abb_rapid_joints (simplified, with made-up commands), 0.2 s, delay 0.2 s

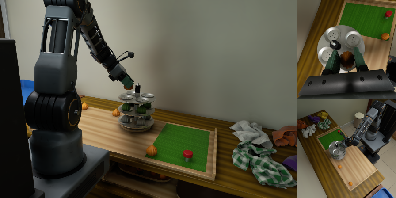R joints -14 12 114 -55 59 -68, 499 -24 248, 29 -65 -71, -91 -41 0, 37. Torso joints 508. Base. Camera -344 -404 466, 91 30 -30, 33 -94 7
MoveAbsJ [-14.1,12.5,113.7,-54.6,58.9,-68.5], v10, fine, tool0;
g_MoveTo 36.6;
Set_torso [508.3];
Set_base [0.0,0.0,0.0];

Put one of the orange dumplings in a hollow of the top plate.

MoveAbsJ [-15.5,17.2,113.9,-56.5,56.9,-63.0], v100, fine, tool0;
g_MoveTo 35.9;
Set_base [-0.1,0.0,0.0];
